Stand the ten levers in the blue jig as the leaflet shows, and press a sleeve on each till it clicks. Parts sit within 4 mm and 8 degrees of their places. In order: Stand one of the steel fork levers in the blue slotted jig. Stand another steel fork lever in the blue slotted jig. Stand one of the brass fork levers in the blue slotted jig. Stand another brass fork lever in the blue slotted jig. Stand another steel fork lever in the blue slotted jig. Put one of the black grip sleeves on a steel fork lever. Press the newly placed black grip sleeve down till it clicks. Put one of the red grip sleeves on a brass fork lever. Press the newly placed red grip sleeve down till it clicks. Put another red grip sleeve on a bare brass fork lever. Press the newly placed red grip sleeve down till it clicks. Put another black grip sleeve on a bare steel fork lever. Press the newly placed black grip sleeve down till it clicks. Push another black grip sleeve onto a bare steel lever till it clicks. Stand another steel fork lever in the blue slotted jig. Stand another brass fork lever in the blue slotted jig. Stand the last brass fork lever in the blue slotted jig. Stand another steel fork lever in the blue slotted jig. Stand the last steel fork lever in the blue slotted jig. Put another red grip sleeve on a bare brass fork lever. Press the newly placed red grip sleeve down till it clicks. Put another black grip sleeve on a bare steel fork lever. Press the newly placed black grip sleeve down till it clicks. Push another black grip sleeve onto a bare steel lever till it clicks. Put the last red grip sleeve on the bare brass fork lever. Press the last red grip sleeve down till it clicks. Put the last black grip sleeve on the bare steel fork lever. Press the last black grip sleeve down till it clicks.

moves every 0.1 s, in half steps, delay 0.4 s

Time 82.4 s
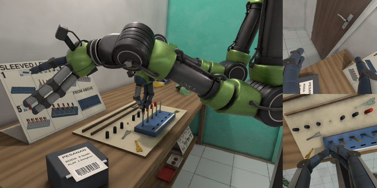C515 R501562432500600500559500581000t500491645i512507646m488510646e594530456 L440526357416550481462468587126t500575645i512426647m488426647e575532363

R502520500
R502514500
hold
hold
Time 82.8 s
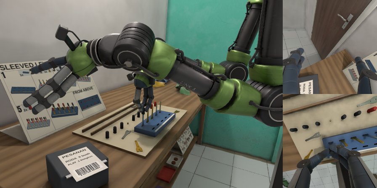C515 R501565432500600500559500581001t500491645i512508646m488510646e595530456 L440526357416550481462468587126t500575645i512426647m488426647e575532363

hold
hold
Rt500502500m500497499
R502496500t500499500i500499500m500499500
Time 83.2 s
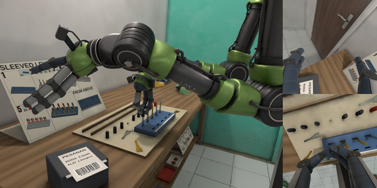C515 R501567432500600500559500581001t500491645i512508646m488510646e595530456 L440526357416550481462468587126t500575645i512426647m488426647e575532363

Rt500499500i500502500m500502500
R502494500t500498500i500504500m500503500
R502492500500498500500t500497500i500505500m500504500
R504490503500494500500t500492500i500510500m500507500
R507484507500488500500i500510500m500508500
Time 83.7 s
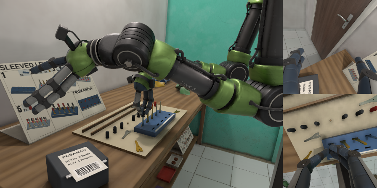C515 R501567432500600500559500581002t500490646i512508646m488511647e596530456 L440526357416550481462468587126t500575645i512426647m488426647e575532363

R510478514500484500500t500495500i500509500m500507499
R515480521500482500500i500504500m500503500
R516488525500482500500i500499500m500498500
R515500521500486500500
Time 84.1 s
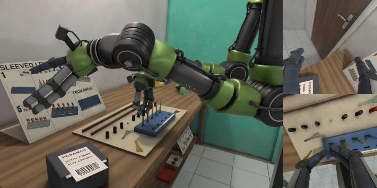C515 R501566432500600500558500581011t500486645i512513646m488515647e595530456 L440526357416550481462468587126t500575645i512426647m488426647e575532363

R512508514
R507514507
R506520503
R504526503
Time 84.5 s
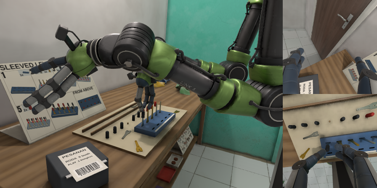C515 R503563435500600500550500586022t500481645i512520646m488521647e595530457 L440526357416550481462468587126t500575645i512426647m488426647e575532363

R506530503t500498501
R506530503
hold
Rt500496503
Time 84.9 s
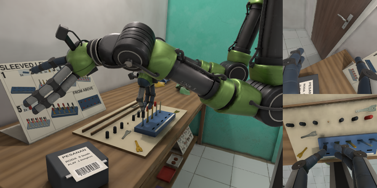C515 R504564436499600500547501588019t500482645i512518646m488518646e596530458 L440526357416550481462468587126t500575645i512426647m488426647e575532363

Rt500495503
Rt500494504
Rt500493504
R509516506
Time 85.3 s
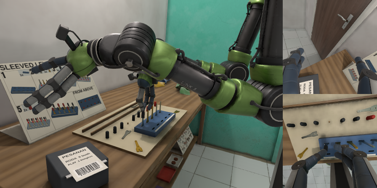C515 R503565436498600499547502588017t500484643i512518646m488518646e596530458 L440526357416550481462468586126t500575645i512426647m488426647e575532363

R509496506t500493504
R506474509t500493504
R503452515503502496500
R498436532502504498500t500499501
R498432557502506500500t500504498
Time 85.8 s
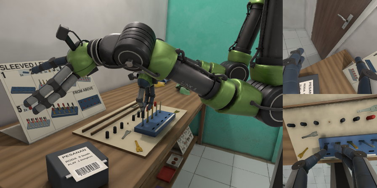C515 R504565436498600498547502588019t500483644i512518646m488518646e596530458 L440526357416550481462468587126t500575645i512426647m488426647e575532363

R496450587500508500500
R495476615500510500500
R496508633500512500500t500502499
R497538640500514500500
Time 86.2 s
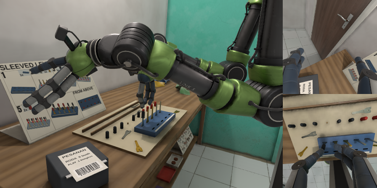C515 R504559439500600500548500588025t500476648i512518646m488518646e594530458 L440526357416550481462468587126t500575645i512426647m488426647e574532363

R501560628500512500500
R503576606502510500500
R505576576502508500500
R504566545502506500500
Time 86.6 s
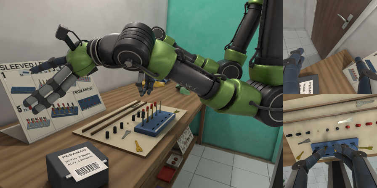C515 R503553455500600500553501585021t500480646i512518646m488518646e592529462 L440526357416550481462468587126t500575645i512426647m488426647e575532363

R504552523
R503540509
R502526502
R502514500
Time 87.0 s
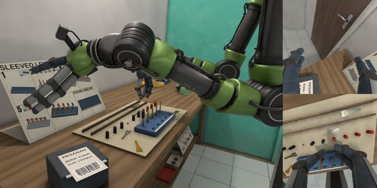C515 R503564474500600499558501582020t500481646i512518646m488518646e593530466 L440526357416550481462468587126t500575645i512426647m488426647e575532363

hold
hold
hold
R502514498
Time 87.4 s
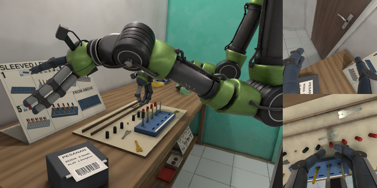C515 R503572477500600500559500581020t500481646i512518646m488518646e595530466 L440526357416550481462468587126t500575645i512426647m488426647e575532363

R502528498
R504538499
R504538501
R502532500
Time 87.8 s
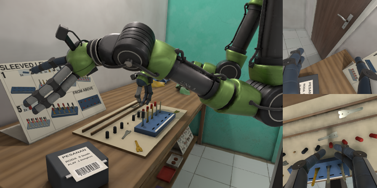C515 R503573477500600500559500581020t500481646i512518646m488518646e595530466 L440526357416550481462468587126t500575645i512426647m488426647e575532363

R502524500
R502516500
hold
R502504500
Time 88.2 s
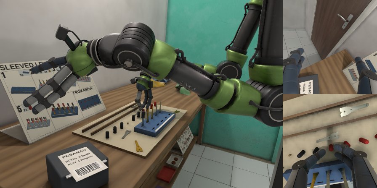C515 R503579477500600500559500581020t500481646i512518646m488518646e596530466 L440526357416550481462468587126t500575645i512426647m488426647e575532363

hold
hold
hold
Rt500504500i500497500m500496500
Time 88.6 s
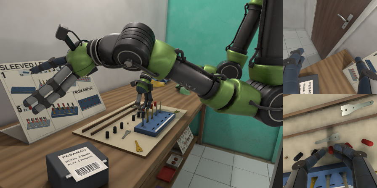C515 R503582477500600500559500581020t500481646i512518646m488518646e596530466 L440526357416550481462468587126t500575645i512426647m488426647e575532363

Rt500505500i500496500m500495500
Rt500505500i500496500m500495500
Rt500505500i500496500m500495500
Rt500505500i500496500m500495500
Rt500505500i500496500m500495500
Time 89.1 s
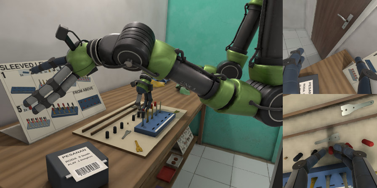C515 R503582477500600500559500581017t500483646i512517646m488516647e596530466 L440526357416550481462468587126t500575645i512426647m488426647e575532363

Rt500505500i500496500m500495500
Rt500501500i500499500m500499500
Rt500504498i500498499m500497498
Rt500506496i500497498m500496497
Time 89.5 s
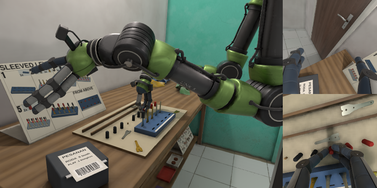C515 R503582477500600500559500581005t500489646i512512646m488511647e596530466 L440526357416550481462468587126t500575645i512426647m488426647e575532363

R502498500t500506497m500496498
R502494500t500506498i500495499m500495499
R502486498i500495499
R502476498m500494498
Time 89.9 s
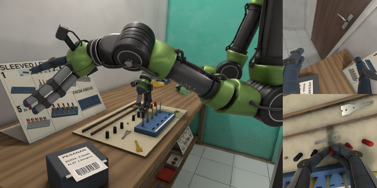C515 R503582477500600500559500581003t500490646i512511647m488510647e596530466 L440526357416550481462468587126t500575645i512426647m488426647e575532363

R501462494
R502438480
R501412462
R504392434
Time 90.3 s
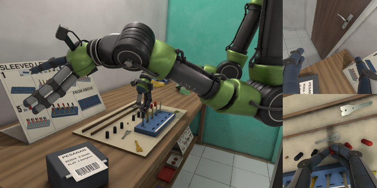C515 R503581477500600500559500581001t500492645i512510646m488510647e596530466 L440526357416550481462468587126t500575645i512426647m488426647e575532363

R506384410
R512388388
R518402377
R525434385
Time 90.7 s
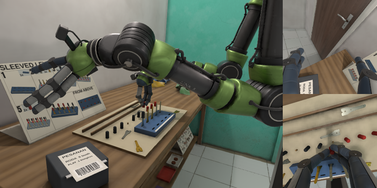C515 R503570473500600500559500581001t500492645i512509646m488510647e596530465 L440526357416550481462468587126t500575645i512426647m488426647e575532363

R528464401
R524490433
R517504460
R509512481
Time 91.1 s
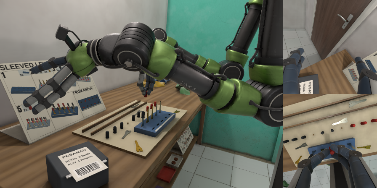C515 R505552455499600501559500581001t500492645i512509646m488510647e594530462 L440526357416550481462468587126t500575645i512426647m488426647e575532363

R506514491
R503514496
R502512498
hold
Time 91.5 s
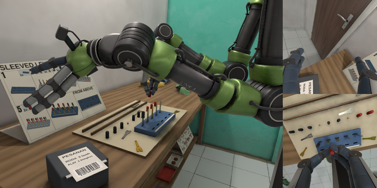C515 R508550444500600500559500581001t500492645i512509646m488510647e597531459 L440526357416550481462468587126t500575645i512426647m488426647e575532363

R502502500
hold
hold
R498512498
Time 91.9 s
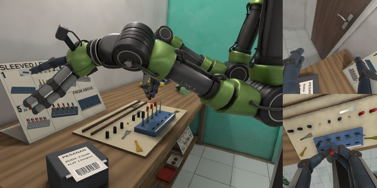C515 R508553443500600500559500581001t500492645i512509646m488510647e598531459 L440526357416550481462468587126t500575645i512426647m488426647e575532363

R497526493
R496538491
R497540491
R499534496
R500528498
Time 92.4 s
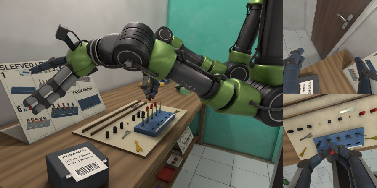C515 R508554443500600500559500581001t500492645i512509646m488510647e598531459 L440526357416550481462468587126t500575645i512426647m488426647e575532363

R500522498
R502518498
R502518500
R502518500
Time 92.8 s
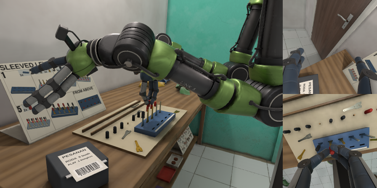C515 R507560442500600500559500581001t500492645i512509646m488510647e599531459 L440526357416550481462468587126t500575645i512426647m488426647e575532363

R502522500
R502522500
hold
hold
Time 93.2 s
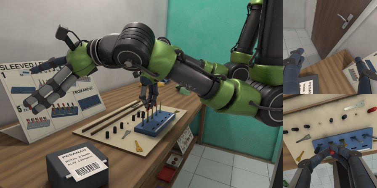C515 R507564442500600500559500581001t500492645i512509646m488510647e600531459 L440526357416550481462468587126t500575645i512426647m488426647e575532363

R502502500
hold
hold
hold
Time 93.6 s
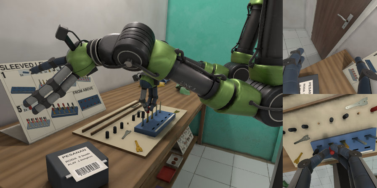C515 R507567442500600500559500581001t500492645i512509646m488510647e601532459 L440526357416550481462468587126t500575645i512426647m488426647e575532363

R502498500t500504498i500498499m500496498
R502496500t500498499i500502500m500501499
R502494500t500491500i500507500m500507500
R502494500t500490500i500508500m500508500
R502492498500498500500t500492501i500508501m500508501
R504490501500496500500m500506500
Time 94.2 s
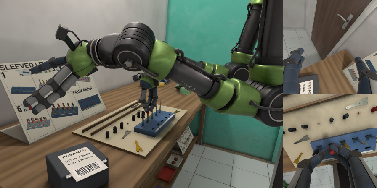C515 R507567442500600500559500581001t500492645i512509646m488510647e601532459 L440526357416550481462468587126t500575645i512426647m488426647e575532363

R507484505500490500500m500503500
R510480514500484500500i500500499m500500499
R514482523500480500500i500499500m500499500
R517488528500480500500i500499500
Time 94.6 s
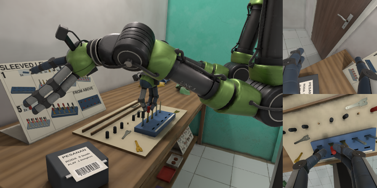C515 R507567442500600500559500581017t500482645i512517646m488517647e601532459 L440526357416550481462468587126t500575645i512426647m488426647e575532363

R514498523m500499500
R512506514
R507514507
R504520503
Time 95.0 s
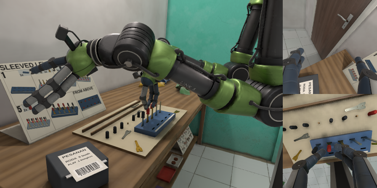C515 R508564444500600500553500585021t500481646i512519646m488519646e600531459 L440526357416550481462468587126t500575645i512426647m488426647e575532363

R504526501
R504530501
R506530503t500497501
Rt500496502
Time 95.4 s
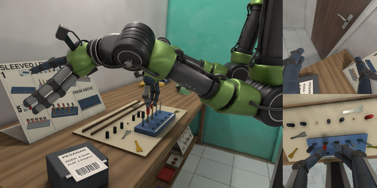C515 R509564446499600500548501588020t500481645i512518647m488518646e601531460 L440526357416550481462468587126t500575645i512426647m488426647e575532363

Rt500495503
Rt500494504
hold
Rt500493504
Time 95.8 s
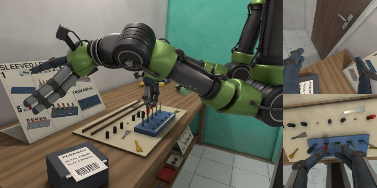C515 R509565446498600499547502588017t500484643i512518647m488518646e601531460 L440526357416550481462468586126t500575645i512426647m488426647e575532363

R507516505t500493504
R507496505t500493504
R506474509t500493504
R503452515t500494503
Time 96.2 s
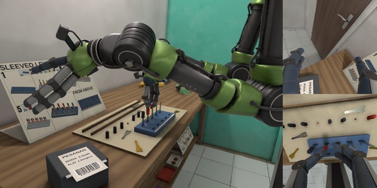C515 R509565446498600498547502588018t500484644i512518647m488518646e601532460 L440526357416550481462468586126t500575645i512426647m488426647e575532363

R498436532502502498500t500499501
R498432557502506500500t500503498
R496450587500508500500t500505497
R497476617500510500500
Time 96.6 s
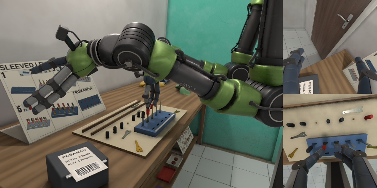C515 R510563447500600499547501588024t500477648i512518647m488518646e601532460 L440526357416550481462468587126t500575645i512426647m488426647e575532363

R496508635500512498500
R499538642500514498500
R503562631502514500500
R503576606502512500500
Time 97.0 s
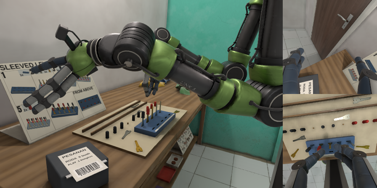C515 R509553457499600500550501586021t500480646i512518647m488518646e597531461 L440526357416550481462468587126t500575645i512426647m488426647e575532363

R505576576502508500500
R504566545
R504552523
R503538509
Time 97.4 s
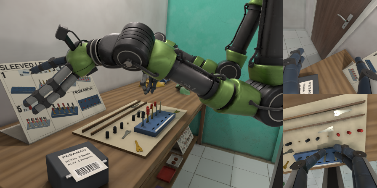C515 R508559480500600499557501582020t500481645i512518647m488518646e595530466 L440526357416550481462468587126t500575645i512426647m488426647e575532363

R502526502
hold
R502506500
hold
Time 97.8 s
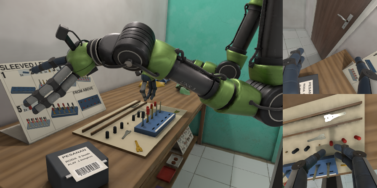C515 R509570487501600500559500581020t500481645i512518647m488518646e596530468 L440526357416550481462468587126t500575645i512426647m488426647e575532363

hold
hold
R502514500500502500500
R502528500
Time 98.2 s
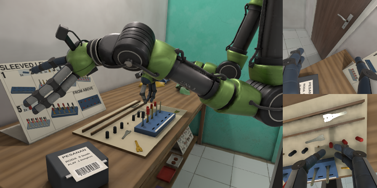C515 R508573488500600500559500581020t500481645i512518647m488518646e597530468 L440526357416550481462468587126t500575645i512426647m488426647e575532363

R502538500
R504538501
R502532500
R502524498
R502516498
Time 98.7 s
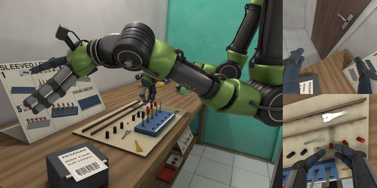C515 R508576488500600500559500580020t500481645i512518647m488518646e597530468 L440526357416550481462468587126t500575645i512426647m488426647e575532363

hold
R502504500
hold
R502500500
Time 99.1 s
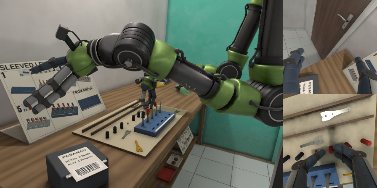C515 R508581488501600500559500580020t500481645i512518647m488518646e598530468 L440526357416550481462468587126t500575645i512426647m488426647e575532363

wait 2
Rt500504500i500495500m500495500
hold
Rt500504500i500495500
Rt500504500i500495500m500495500
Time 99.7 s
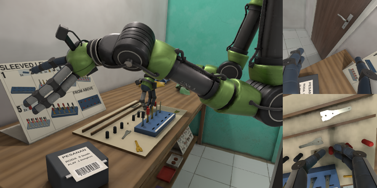C515 R509582488500600500559500580020t500481645i512518647m488518646e598531467 L440526357416550481462468587126t500575645i512426647m488426647e575532363

Rt500504500i500495500m500495500
Rt500504500i500494500m500495500
Rt500504500i500494500m500495500
Rt500499500i500499500m500498500
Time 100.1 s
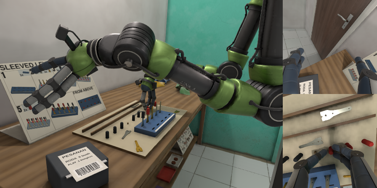C515 R509582488500600500559500580011t500485645i512513647m488514646e598531467 L440526357416550481462468587126t500575645i512426647m488426647e575532363

Rt500503499i500498499m500498499
Rt500506498i500496498m500496498
R502496500t500506497m500497498
R502490500t500506498i500496498m500495498
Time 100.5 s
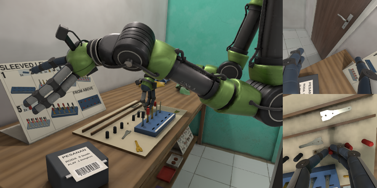C515 R509582488500600500559500580003t500488646i512508648m488509647e598531467 L440526357416550481462468587126t500575645i512426647m488426647e575532363

R502482498
R502472498t500503499i500498499
R502452488
R503424472i500499500
